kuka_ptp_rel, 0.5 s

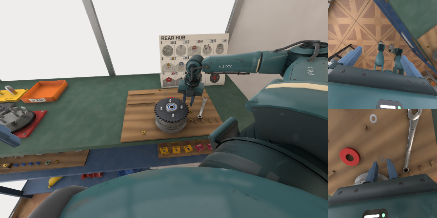R joints 102 83 -117 108 -94 75 -102, 377 -428 46, 0 0 -100, -79 -61 0, 25. L joints 106 48 -82 116 -71 103 -109, 378 177 261, 0 0 -100, 0 -100 0, 110. Torso joints 406. Base. Head -38 47. Camera 93 -49 484, 54 -42 -73, -61 -79 0

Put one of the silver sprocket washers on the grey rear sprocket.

R: PTP_REL {A1 -1.18, A2 -0.83, A3 -1.65, A4 -0.82, A5 -0.68, A6 -2.74, A7 0.19}
L: PTP_REL {A1 -0.39, A2 0.12, A3 -0.23, A4 0.30, A5 -0.43, A6 -0.38, A7 0.02}
SET_torso({t1 3.7})
